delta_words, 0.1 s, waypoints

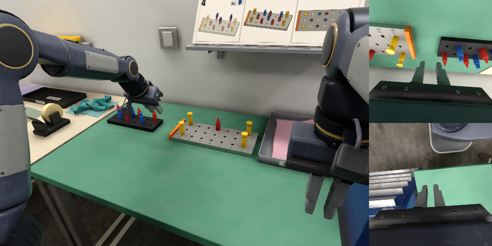R 177 279 226, 0 100 0, -90 0 43, 13. L -126 350 725, 25 82 52, -90 0 43, 24. Base. Camera 451, -3 49 87, 100 7 0

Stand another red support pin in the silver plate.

R right 0 tipaway 0 L left 48 away 15 tipaway 0 B500500500
